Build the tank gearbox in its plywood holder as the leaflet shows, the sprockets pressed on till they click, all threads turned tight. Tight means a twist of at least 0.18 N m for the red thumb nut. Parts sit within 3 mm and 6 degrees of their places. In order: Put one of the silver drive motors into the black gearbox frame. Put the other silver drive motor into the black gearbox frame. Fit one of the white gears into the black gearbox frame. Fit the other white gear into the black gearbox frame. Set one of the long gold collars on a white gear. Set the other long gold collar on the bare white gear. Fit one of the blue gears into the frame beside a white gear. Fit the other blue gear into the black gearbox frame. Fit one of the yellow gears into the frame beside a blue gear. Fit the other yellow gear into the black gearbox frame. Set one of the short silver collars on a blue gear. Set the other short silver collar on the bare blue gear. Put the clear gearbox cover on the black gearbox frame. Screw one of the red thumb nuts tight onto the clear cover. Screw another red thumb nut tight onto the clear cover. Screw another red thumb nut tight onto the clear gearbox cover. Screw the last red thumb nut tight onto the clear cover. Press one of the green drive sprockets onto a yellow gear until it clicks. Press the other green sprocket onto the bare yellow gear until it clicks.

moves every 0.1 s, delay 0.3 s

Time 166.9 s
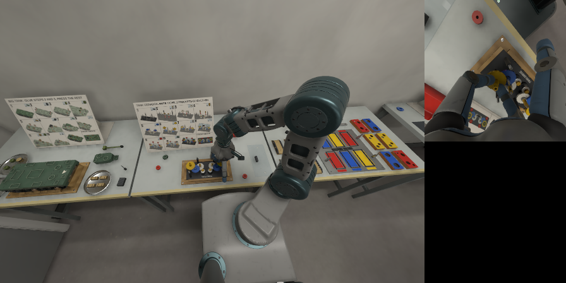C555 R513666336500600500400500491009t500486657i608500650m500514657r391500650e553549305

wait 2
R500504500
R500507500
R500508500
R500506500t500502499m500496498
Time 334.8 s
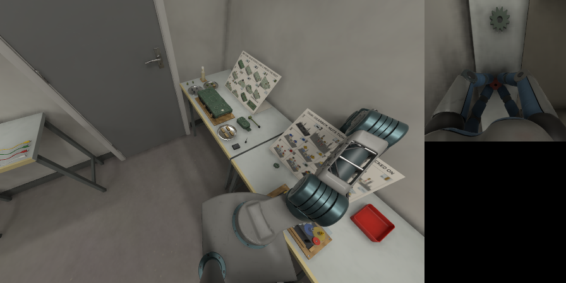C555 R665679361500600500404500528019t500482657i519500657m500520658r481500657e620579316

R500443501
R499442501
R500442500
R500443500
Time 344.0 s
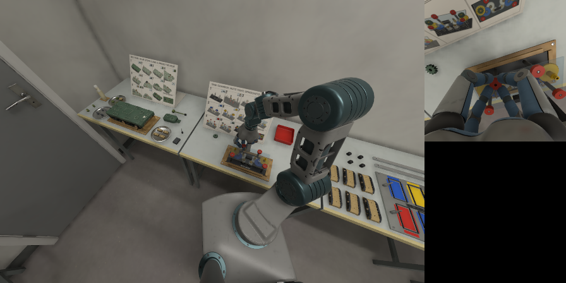C555 R545664359500600500508500400019t500482658i519500657m500520657r481500657e565550309

R499500500500561500500
R499500500500562500500
R500500500500562500500
R499501500500562500500
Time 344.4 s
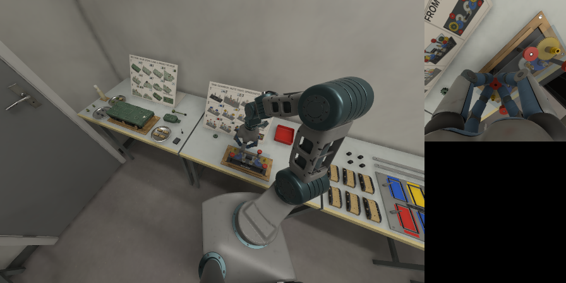C555 R545664359500600500444500417019t500482658i519500657m500520657r481500657e564549309

R500501500500562500500
R500500500500562501500
R499500500500562501500
R499500501500562500500e500501501
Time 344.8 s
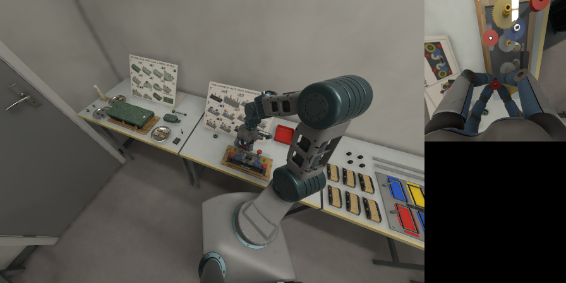C555 R545664359501600500402501481019t500482658i519500657m500520657r481500657e563549310

R499501501500562500500
R500500501500561500500
R500500501500561500500
R500501501500562500500
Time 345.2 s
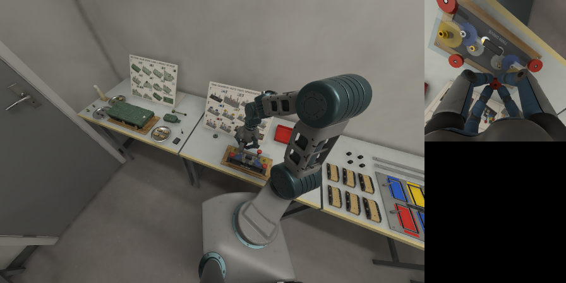C555 R545664359500600500431500573019t500482658i519500657m500520657r481500657e563549310

R500501500500562500500
R500500500500562500500
R500500500500562500500
R500501500500562500500
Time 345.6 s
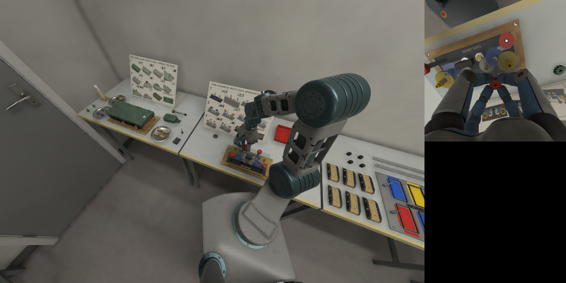C555 R545664359500600500502500600019t500482658i519500657m500520657r481500657e562548310

R501501500501562500500
R501500500500562500500e500500500
R501500500500562500500
R501501499500562500500e500500500
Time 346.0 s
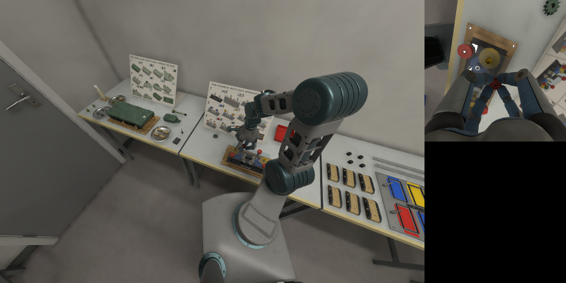C555 R545664359500600500585500552019t500482658i519500657m500520657r481500657e559547310

R500501500500562499500t500506497i491500495m500491496r508500496
R500500499500562500500t500502499i497500499m500497499r503500499
R500501499500554500500t500499500i501500500m500501500r499500500
R500501499500512500500t500497500i503500500m500503500r497500500
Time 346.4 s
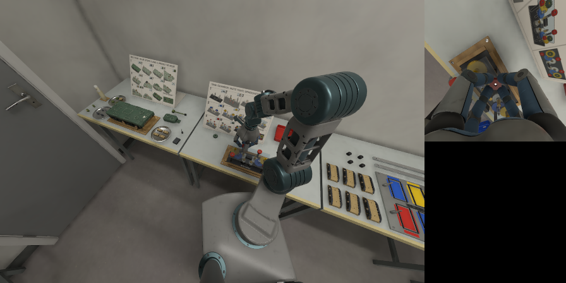C555 R545664359500600500594500466019t500482658i519500657m500520657r481500657e559547310

R500501499500467500500t500495500i505500500m500505500r495500500
R500500500500442500500t500493499i507500500m500506500r493500500
R500500500500438500500i505500500m500503500r496500500
R500500500500438500500t500497500i501500500
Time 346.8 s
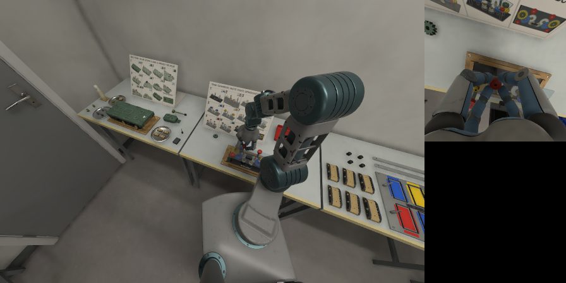C555 R545664359500600500571500430024t500479658i522500657m500522658r479500657e558547310

R500500500500438500500
R500499500500437500500t500501500i499500500
R500500500500437500500
R500500501500438500500e507503500
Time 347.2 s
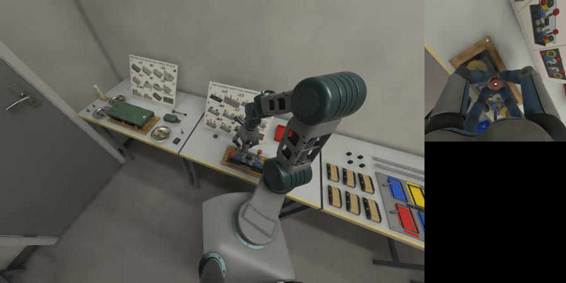C555 R545664359500600500599500511034t500473657i527500657m500526658r474500657e560547310

R500500500500438500500
R500500500500438500500
R499500500500438500500
R500500500500438500500
